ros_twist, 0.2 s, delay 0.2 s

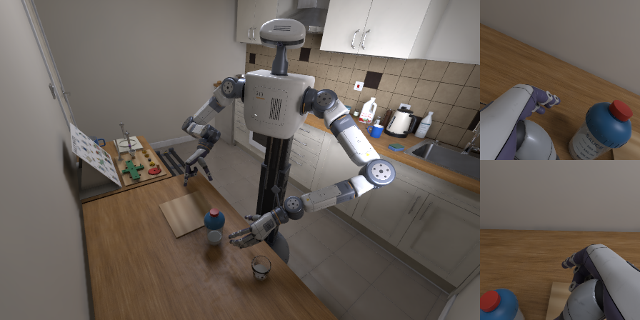R 469 -142 1079, 36 53 -77, 82 -57 0, 65, tips 15 -7 124, 15 101 125, 6 43 74, -10 40 66, -22 39 59. L 511 89 977, 7 -85 -53, -100 -8 1, 96, tips 10 19 120, 22 -104 125, 4 -109 126, -12 -104 121, -28 -102 103. Camera 1038 363 1620, -76 -41 -50, -50 86 5

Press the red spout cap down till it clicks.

finished: true
